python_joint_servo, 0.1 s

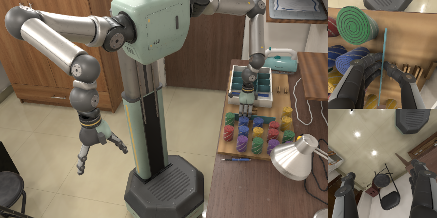R joints -12 119 2 106 -72 24 23, 420 -524 1187, 0 0 -100, 0 100 0, 126, tips 0 -75 145, 23 74 147, 0 74 147, -23 74 147. L joints 52 69 -99 111 -42 -24 65, 348 332 825, 8 -9 -99, -58 81 -12, 0, tips 0 10 145, 23 -7 147, 0 -7 147, -23 -8 147. Torso joints 885. Base. Camera 1081 -757 1880, -63 47 -61, 64 76 -7
right.servo_j([-0.201, 2.074, 0.043, 1.842, -1.254, 0.425, 0.403])
right.gripper.move(0.126)
right.move_thumb(0.000, -0.075, 0.145)
right.move_index(0.023, 0.074, 0.147)
right.move_middle(0.000, 0.074, 0.147)
right.move_ring(-0.023, 0.074, 0.147)
left.servo_j([0.901, 1.209, -1.731, 1.929, -0.740, -0.427, 1.134])
left.gripper.move(0.000)
left.move_thumb(0.000, 0.010, 0.145)
left.move_index(0.023, -0.007, 0.147)
left.move_middle(0.000, -0.007, 0.147)
left.move_ring(-0.023, -0.008, 0.147)
torso.move(0.885)
base.move(0.000, 0.000, 0.000)

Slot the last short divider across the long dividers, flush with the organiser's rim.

left.servo_j([0.902, 1.210, -1.730, 1.931, -0.741, -0.427, 1.135])
left.move_thumb(0.000, -0.013, 0.132)
left.move_index(0.023, 0.005, 0.141)
left.move_middle(0.000, 0.005, 0.141)
left.move_ring(-0.023, 0.004, 0.141)
